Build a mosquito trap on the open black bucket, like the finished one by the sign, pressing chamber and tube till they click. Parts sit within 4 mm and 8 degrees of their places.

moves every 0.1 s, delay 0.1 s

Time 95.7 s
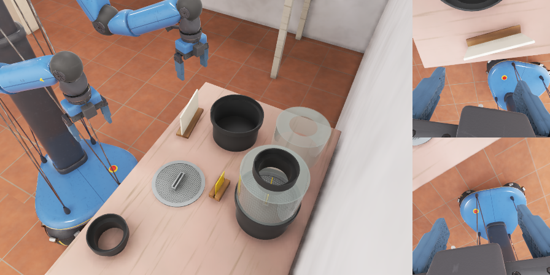C551 R413680406500600500427500432094e338642424 L486676468500600500427500432094e415642494

hold
B501500501
B504501503
R500500500 B508503507
B511505511
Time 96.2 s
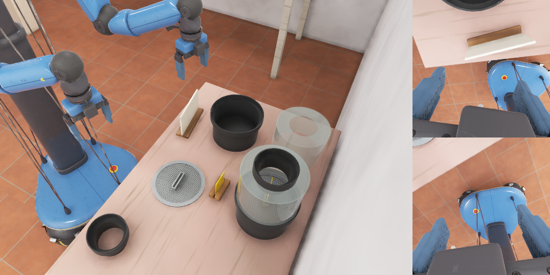C551 R415680406500600500428500431094e340642423 L487675469500600500428500431094e416642494

B515506514
B518506517
L501500500 B521508520
B524509522
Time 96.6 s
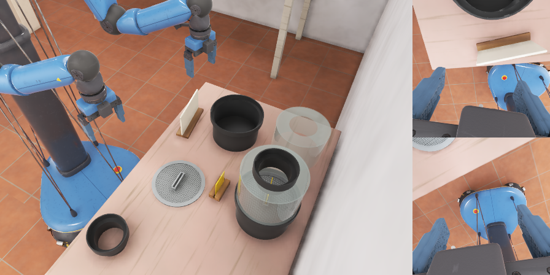C551 R425680407500600500431500428094e347642421 L495676472500600500431500428094e421642494

B527510524
B529511527
B531512529
B533512531
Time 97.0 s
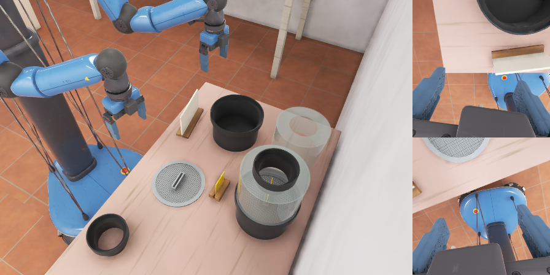C551 R442680409500600500437500423094e363642417 L507675480500600500437500423094e431642496

B534513532
B535514533
B536514533
B536514533
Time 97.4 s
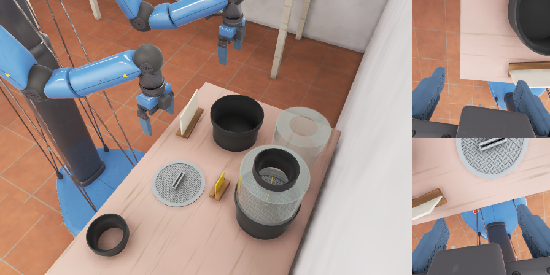C551 R465680414500600500445500417094e385642414 L521675491500600500445500417094e444642499

B535513533
B534513532
B533513531
B532512530
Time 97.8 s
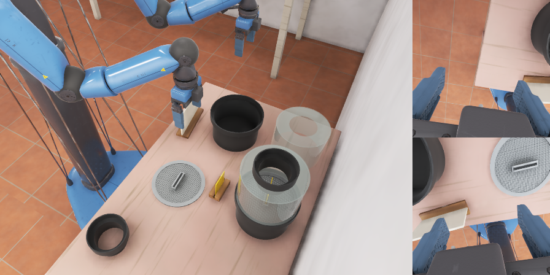C551 R486681421500600500453500411094e407642413 L535676503500600500453500411094e457642504

B530511528
B528511526
B525510524
B523508521
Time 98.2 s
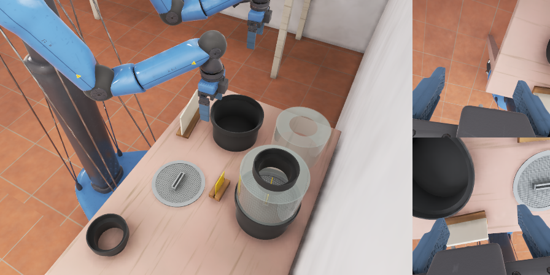C551 R506681430500600500462500407094e430642415 L546676516500600500462500407094e470642510

B520507518
B517506515
B513505512
B509503509
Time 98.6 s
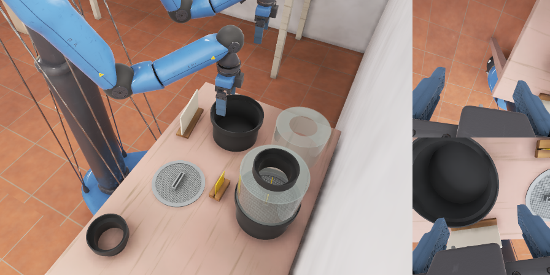C551 R515681435500600500467500406094e440642416 L552676523500600500467500406094e476642514

B505502505
hold
hold
hold
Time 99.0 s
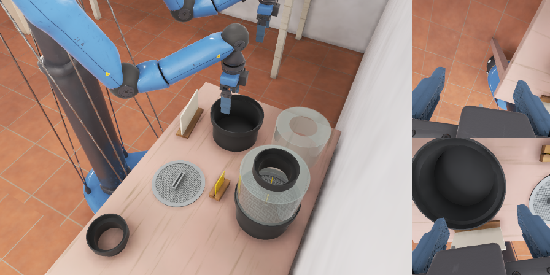C551 R517681436500600500467500405094e442642417 L553676525500600500467500405094e477642514

hold
hold
hold
hold
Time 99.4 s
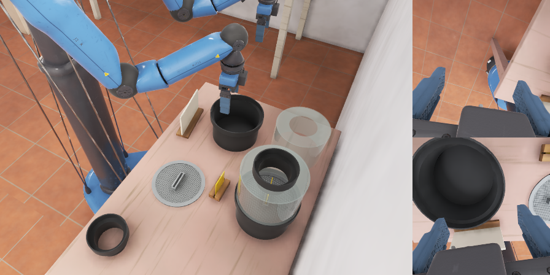C551 R517681436500600500467500405094e442642417 L552676525500600500467500405094e477642514

hold
hold
R490506491500501500500
R480513480500501501500
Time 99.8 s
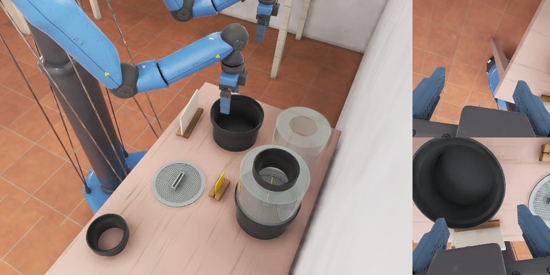C551 R515682434500600500467500406094e440643416 L552676525500600500467500405094e477642514

R473519472500502501500
R468523467500503501500
R466526465
R467528466500502500500
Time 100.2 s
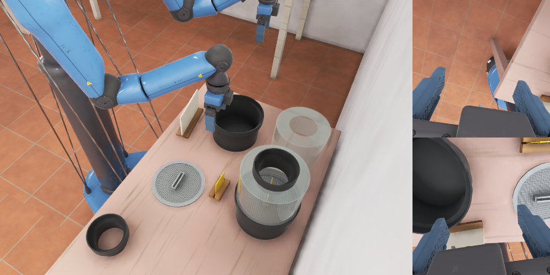C551 R504690422498600500464500407094e429647411 L552676525500600500467500405094e477642514

R468529467500503499500
R469529468499503499500
R469528467499503500500
R468528466500503500500
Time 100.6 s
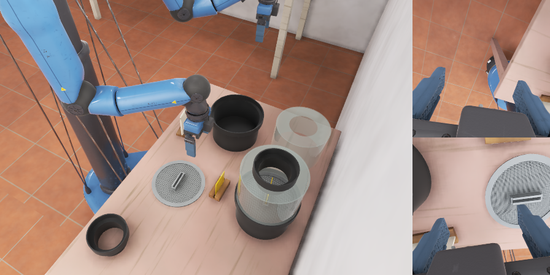C551 R488705406499600500460500408094e409649407 L552675525500600500467500405094e477642514

R468528466500502499500
R470528468499502499500
R477527477499502500500
R487523487499502500500
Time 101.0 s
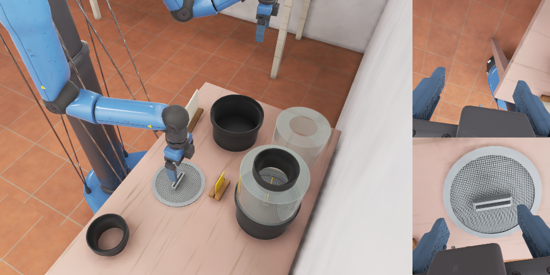C551 R476716393500600501457501410094e399649409 L552675525500600500467500405094e477642514

R495514494
hold
hold
hold
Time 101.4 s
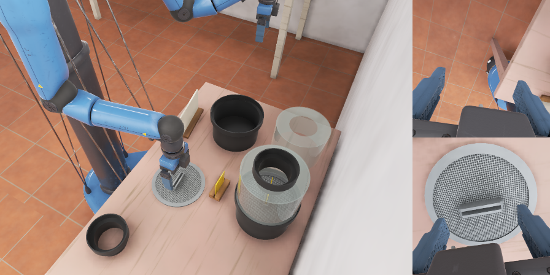C551 R474721391500600500456500410094e397649410 L552676525500600500467500405094e477642514

R501510500500499500500
R502521499
R501523499
R500519500
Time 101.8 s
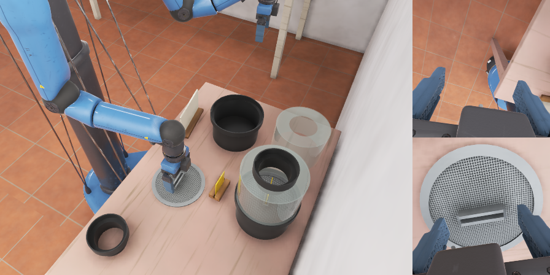C551 R474727391500600500457500410094e399649409 L552675525500600500467500405094e477642514

R500510501
hold
R500499500
hold
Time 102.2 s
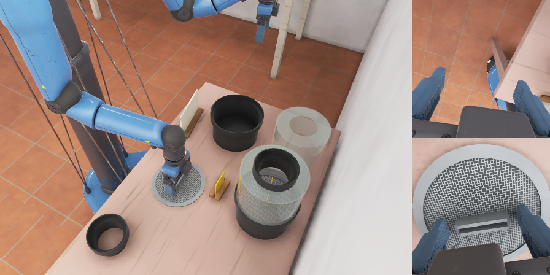C551 R474731391500600500457500410094e400649409 L552676525500600500467500405094e477642514

R500500500500500500460
R500500500500500500460
R500500500500500500460
hold
R500500500500500500475
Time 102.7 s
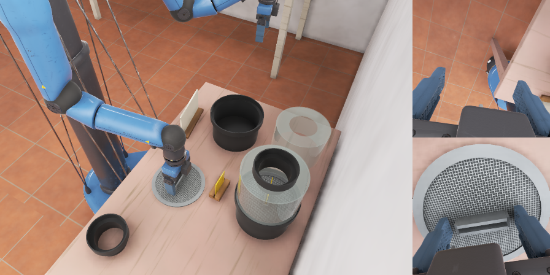C551 R474731391500600500457500410071e400649409 L552675525500600500467500405094e477642514

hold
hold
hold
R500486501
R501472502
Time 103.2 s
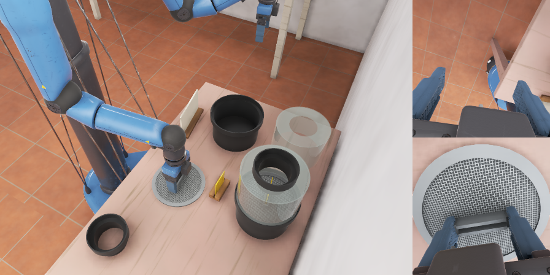C551 R474731391500600500457500410067e400649409 L552675525500600500467500405094e477642514

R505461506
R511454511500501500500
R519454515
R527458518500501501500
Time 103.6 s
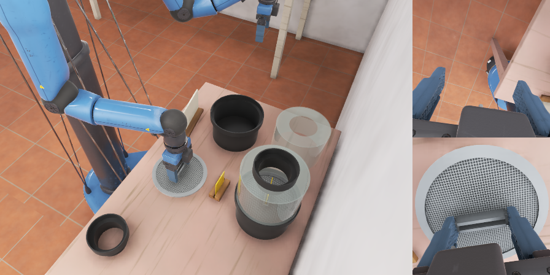C551 R477714393501600500456500410068e399649409 L552675525500600500467500405094e477642514

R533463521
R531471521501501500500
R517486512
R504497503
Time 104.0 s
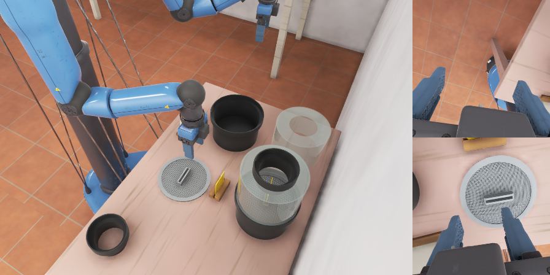C551 R491697403500600500454500411054e411649407 L553676525500600500467500405094e477642514

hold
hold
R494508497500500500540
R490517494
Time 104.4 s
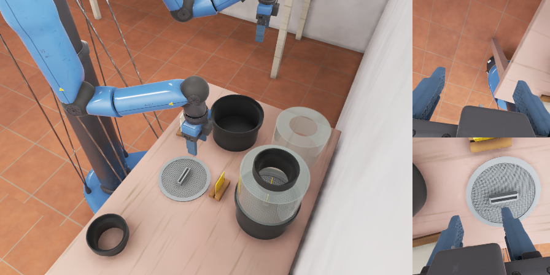C551 R491698403500600500454500411054e411649407 L552675525500600500467500405094e477642514

R485525491
R481531489
R480533488
R481531488
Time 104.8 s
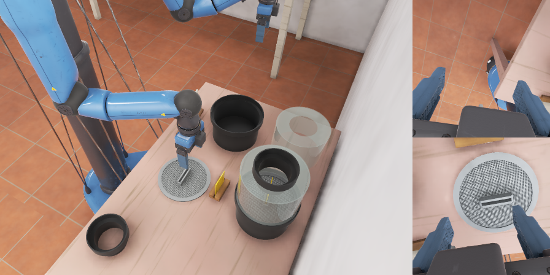C551 R484710399500600500454500411094e403649408 L552676525500600500467500405094e477642514

R486526492
R494519496
R498510499
hold
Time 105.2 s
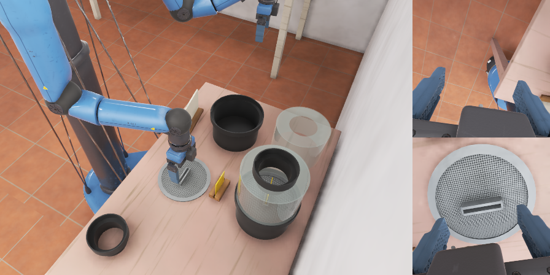C551 R479720396500600500455500411094e401649408 L552675525500600500467500405094e477642514

hold
hold
hold
hold
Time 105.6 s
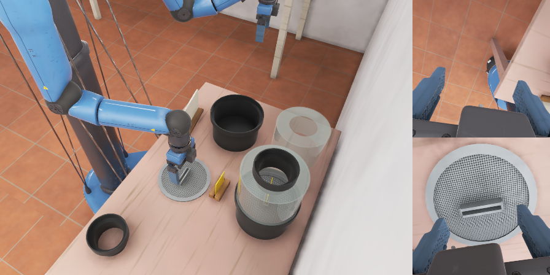C551 R479720396500600500454500411094e401649408 L552675525500600500467500405094e477642514

R501511499
R501522499
R501523499
R500519500
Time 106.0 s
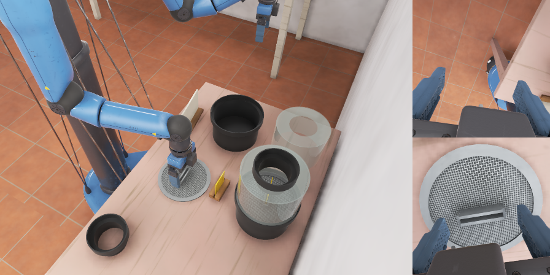C551 R479727395500600500454500411094e402649408 L552675525500600500467500405094e477642514

R500511500
hold
hold
hold
R500500500500500500460
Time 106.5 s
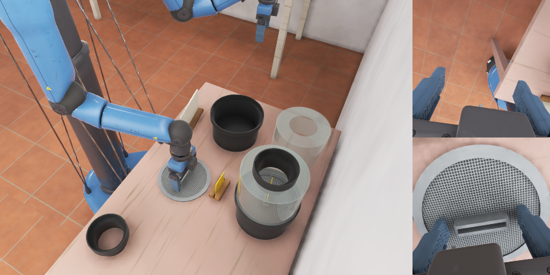C551 R479731395500600500454500411094e403649408 L552675525500600500467500405094e477642514

hold
hold
hold
hold
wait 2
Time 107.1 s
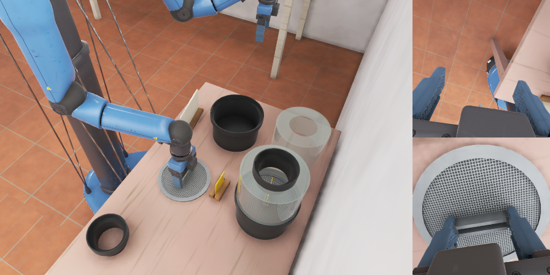C551 R479731395500600500454500411067e403649408 L552675525500600500467500405094e477642514

hold
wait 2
R500487501
R501473503
R505463509
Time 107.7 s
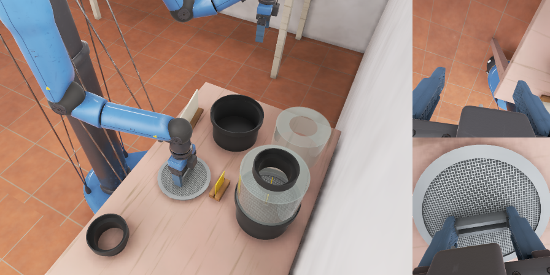C551 R479725396500600500454500411067e402649408 L552675525500600500467500405094e477642514

R508457515
R512454519500501501500
R516455521
R520457522
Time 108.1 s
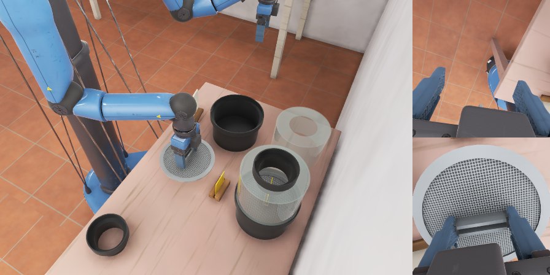C551 R484705404500600499454500411067e405649408 L552675525500600500467500405094e477642514

R524460523
R529467526501501500500
R533475530
R535487533
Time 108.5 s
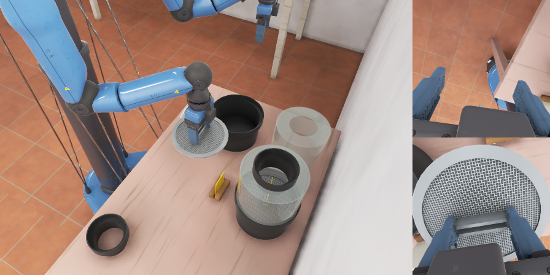C551 R495692413500600500453500412067e415649408 L552675525500600500467500405094e477642514

R536497535500500500500
R535505537
R534510538
R533513537501501499500
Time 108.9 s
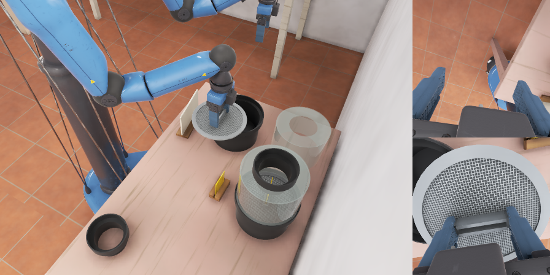C551 R512692431499600499453499412067e436645414 L552675525500600500467500405094e477642514

R532514535
R527512528
R520509519
R510505509
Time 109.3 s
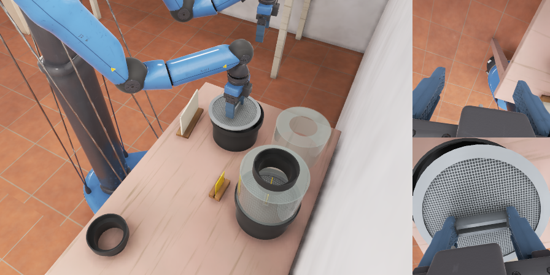C551 R523697443499600500452500412067e446640419 L552676525500600500467500405094e477642514

hold
hold
hold
R500500500
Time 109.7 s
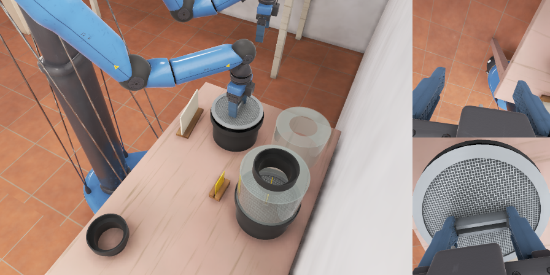C551 R525698445500600500452500412067e448638421 L552675525500600500467500405094e477642514

R501501501502500500500
R501502502506500499500
R500504502507500499500
R499505501
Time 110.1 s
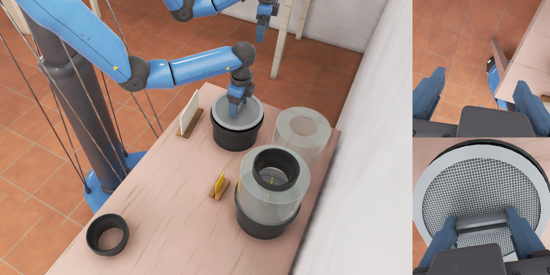C551 R525699445501600506452506413067e448639420 L552676525500600500467500405094e477642514

R499505498
R499503496
R499503496498501500500
R500506498495500500500
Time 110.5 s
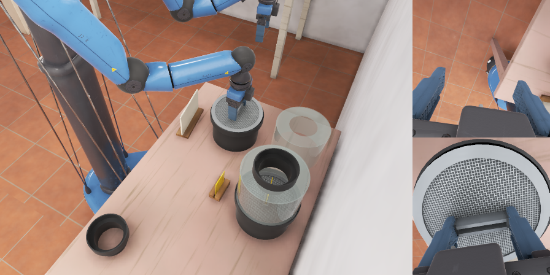C551 R525701444501600508452507413067e447639419 L552675525500600500467500405094e477642514

R500507500495500501500
R500507501497500500500
R500507501498500500500
R499507501
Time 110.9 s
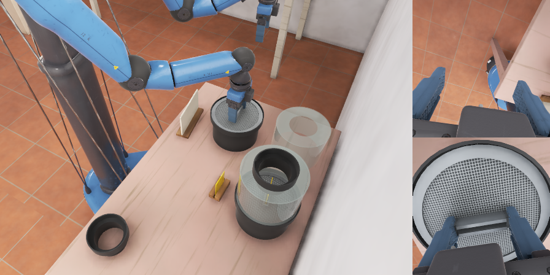C551 R525705444500600501452501413067e449638420 L552676525500600500467500405094e477642514

R500504501499500500500
R500502501
hold
hold
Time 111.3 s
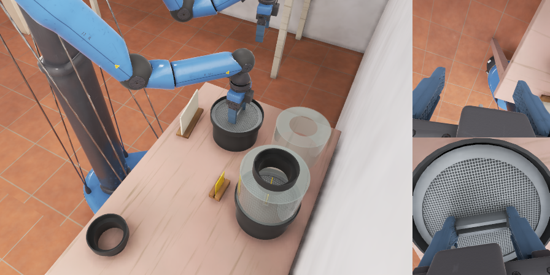C551 R525706445500600500452500412067e449638421 L552675525500600500467500405094e477642514

hold
R500501499500500500519
hold
hold
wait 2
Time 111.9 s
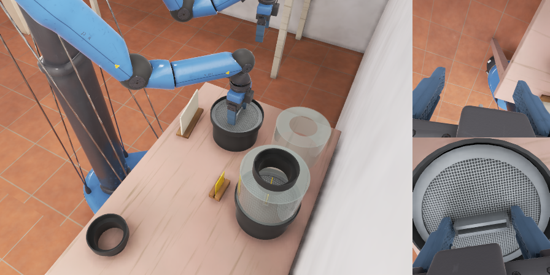C551 R525706444500600500452500412085e449638421 L552675525500600500467500405094e477642514

hold
R499494500
R499483500
R499476496500500499500
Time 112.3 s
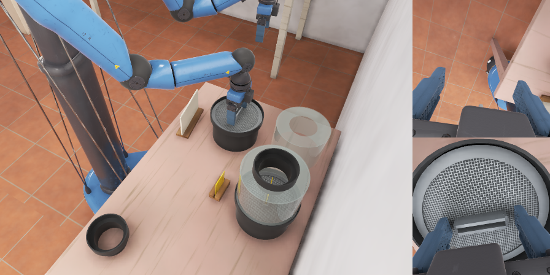C551 R525704444500600500452500412086e449638421 L552676525500600500467500405094e477642514

R497475487499500498500
R493480474498500497500
R490489461498500496500
R488496452497500495500
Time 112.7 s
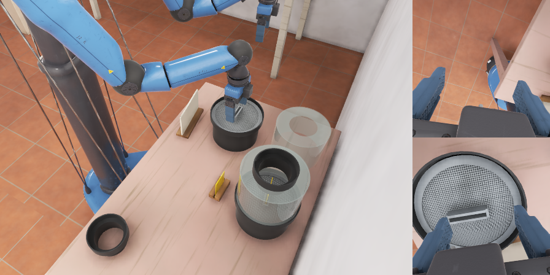C551 R523695436504600498452501412086e444641418 L552676525500600500467500405094e477642514

R487500450497500495500
R487503450497500495500
R487504451496500495500
R487505452496500496500
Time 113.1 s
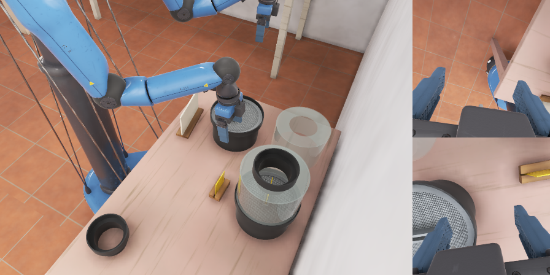C551 R517695411513599494452501412086e430646409 L552675525500600500467500405094e477642514

R487507452497500496500
R488510453497500495500
R489515454497500495500
R491518463497500496500
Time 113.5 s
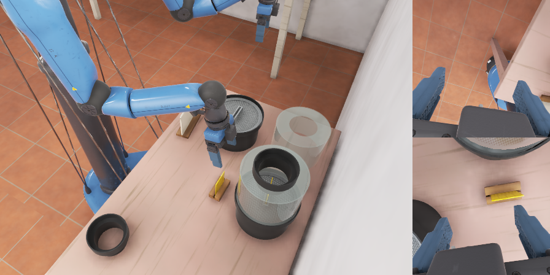C551 R511700390520598490452501412086e421648406 L552675525500600500467500405094e477642514

R493520476497500497500
R497515488
R499507496
hold
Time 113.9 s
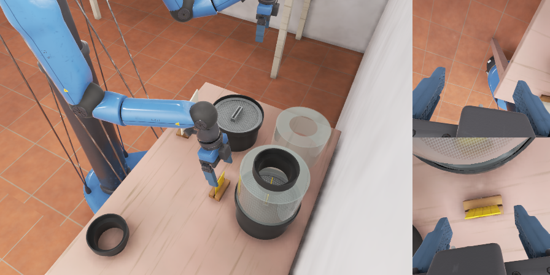C551 R509706383522597488452500412086e418649405 L552675525500600500467500405094e477642514

hold
hold
R500509500500501500496
R500518501
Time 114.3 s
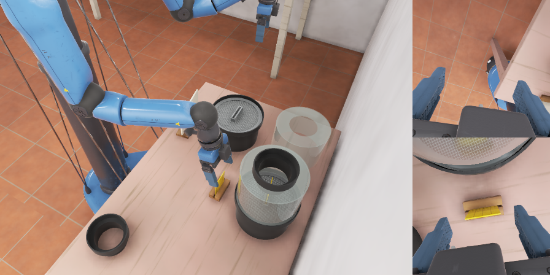C551 R509708383522597488451500413086e418649405 L552675525500600500467500405094e477642514

R500520501
R500518500
R500517500
R499514500
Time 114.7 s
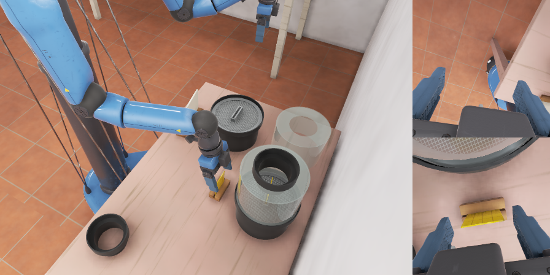C551 R510715383522597487451500413082e418649405 L552675525500600500467500405094e477642514

R499508500
hold
hold
hold
R500500500500500500462
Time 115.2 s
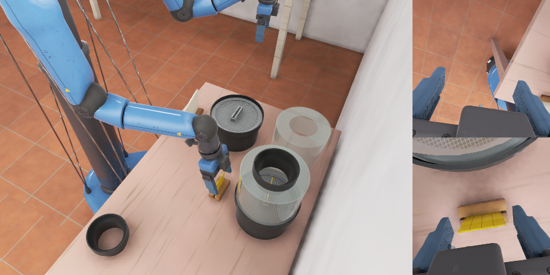C551 R509718383522597487451500413082e419649405 L552675525500600500467500405094e477642514

hold
hold
hold
hold
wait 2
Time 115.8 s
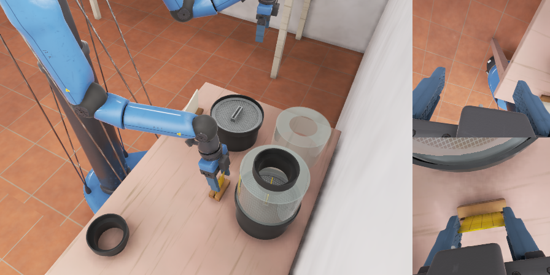C551 R510719383522597487451500413057e419649405 L552675525500600500467500405094e477642514

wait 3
R500488500
R500475502
R501468508
R503465515
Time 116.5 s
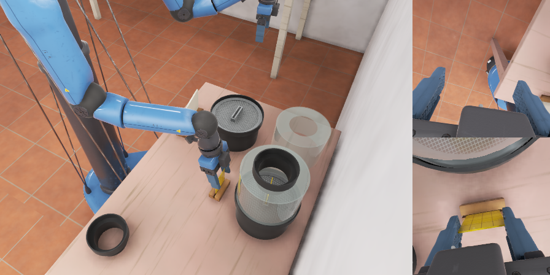C551 R510713384523597487451500413057e418649405 L552675525500600500467500405094e477642514

R505464526
R508464537
R509465541
R509467542
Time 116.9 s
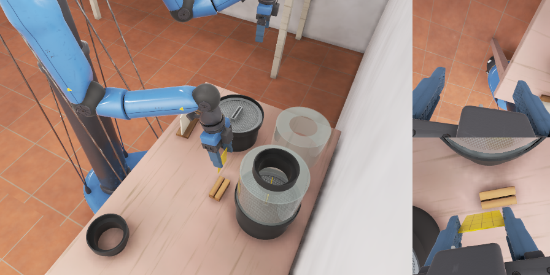C551 R512695397523597487451500413057e420648407 L552675525500600500467500405094e477642514

R510471544
R512475546500501501500
R514484549
R516494551
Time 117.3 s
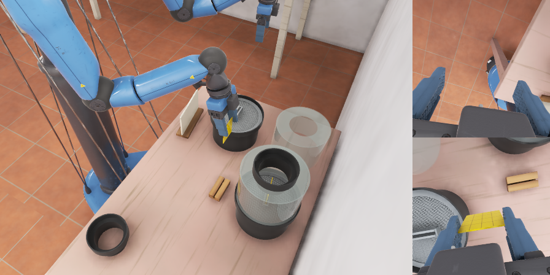C551 R516684414522597487451499413057e427647411 L552675525500600500467500405094e477642514

R516502551
R516508549
R513510540
R509508528
